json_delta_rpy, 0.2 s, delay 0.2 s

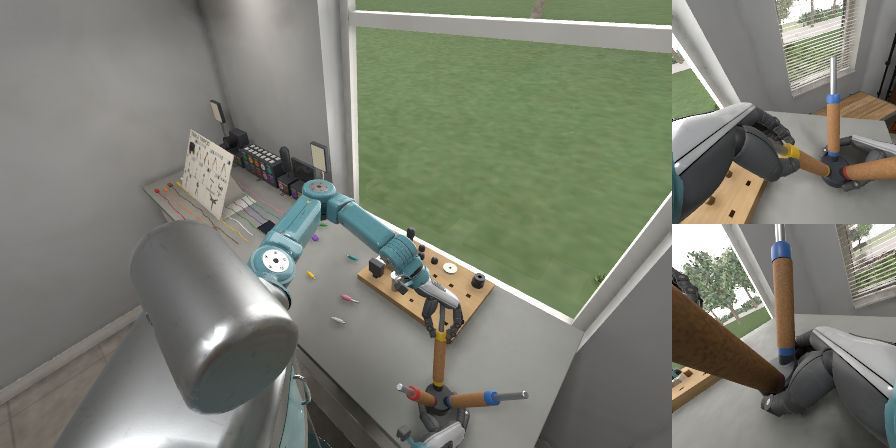R 458 157 17, -3 93 -36, 100 3 0, 60, tips 15 9 124, 24 85 126, 7 84 125. L 457 251 164, 1 -47 -88, -100 -1 0, 19, tips 15 -29 124, 24 -62 125, 5 -64 125. Base. Camera 286 -167 863, -11 75 -65, 99 9 -6

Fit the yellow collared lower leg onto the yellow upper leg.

{"right": {"grip": 0.47}, "left": {"grip": 0.26, "thumb": {"thumb_x": 0.2, "thumb_y": 3.0, "thumb_z": 0.3}, "index": {"index_x": -0.5, "index_y": -2.0, "index_z": 0.2}, "middle": {"middle_x": -0.1, "middle_y": -1.9, "middle_z": 0.2}}}
